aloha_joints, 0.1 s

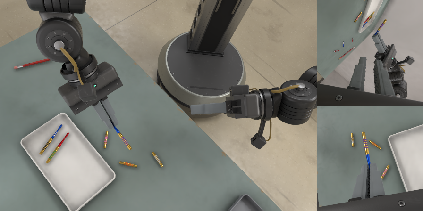R joints 106 52 -98 64 -67 25 -109, 676 -435 107, 41 41 -82, 65 -76 -6, 3. L joints 97 -8 -122 52 18 27 -135, 645 -250 141, 6 -97 -25, 42 -21 88, 16. Torso joints 570. Camera 875 -381 636, -42 9 -90, -4 99 11
[1.696, -0.140, -2.125, 0.910, 0.323, 0.470, -2.353, 0.14, 1.858, 0.905, -1.719, 1.122, -1.163, 0.436, -1.900, 0.03, 0.570]

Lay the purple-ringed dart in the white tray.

[1.661, -0.111, -1.980, 0.939, 0.163, 0.478, -2.023, 0.14, 1.851, 0.916, -1.682, 1.166, -1.178, 0.222, -1.602, 0.00, 0.570]
